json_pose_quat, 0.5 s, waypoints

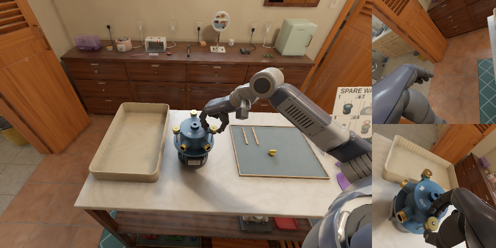R 491 -185 204, 0 0 -100, 63 77 0, 31, tips 15 24 124, 24 69 125, 7 70 125, -10 40 66, -21 39 60. L 377 443 307, 0 0 -100, -94 -35 0, 96, tips 15 12 123, 21 -106 124, 4 -106 125, -13 -107 122, -28 -104 102. Base. Head -12 45. Camera 99 -2 638, 70 -15 -70, -21 -98 1
{"right": {"position": [0.491, -0.185, 0.204], "rotation": [0.001, 0.337, 0.941, -0.001], "gripper": 0.031, "thumb": [0.015, 0.024, 0.124], "index": [0.024, 0.069, 0.125], "middle": [0.007, 0.070, 0.125], "ring": [-0.010, 0.040, 0.066], "little": [-0.021, 0.039, 0.060]}, "left": {"position": [0.377, 0.443, 0.307], "rotation": [0.001, -0.821, 0.571, -0.002], "gripper": 0.096, "thumb": [0.015, 0.012, 0.123], "index": [0.021, -0.106, 0.124], "middle": [0.004, -0.106, 0.125], "ring": [-0.013, -0.107, 0.122], "little": [-0.028, -0.104, 0.102]}, "base": [0.000, 0.000, 0.000], "head": [-0.207, 0.787]}

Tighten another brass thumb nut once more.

{"right": {"position": [0.492, -0.188, 0.204], "rotation": [0.001, 0.334, 0.942, -0.001], "gripper": 0.023, "thumb": [0.015, 0.028, 0.124], "index": [0.024, 0.065, 0.125], "middle": [0.007, 0.064, 0.125], "little": [-0.021, 0.040, 0.059]}, "left": {"position": [0.378, 0.441, 0.308], "rotation": [0.001, -0.818, 0.575, 0.002]}, "base": [0.000, 0.000, -0.001]}
